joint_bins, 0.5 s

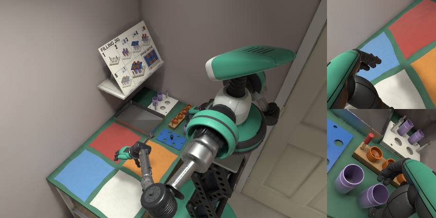R joints -43 13 4 126 5 -46 12, 263 -263 73, 0 1 -100, 100 -8 0, 52, tips 15 13 124, 23 80 125, 6 80 126, -10 40 66, -21 39 60. L joints 29 82 -61 129 28 -51 67, 378 277 204, 0 -1 -100, -100 0 0, 96, tips 15 12 123, 21 -106 124, 4 -106 125, -13 -107 122, -28 -104 102. Torso joints 441. Base. Camera -124 797 1273, 36 -62 -70, -86 -51 1

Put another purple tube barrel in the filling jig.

128 128 128 128 128 128 128 101 128 134 128 128 121 128 128 121 128 128 128 128 128 128 128 128 128 128 128 128 128 128 255 128 128 128 128 128 128 128 128 128 128 128 128 128 128 128 128 128 128 128
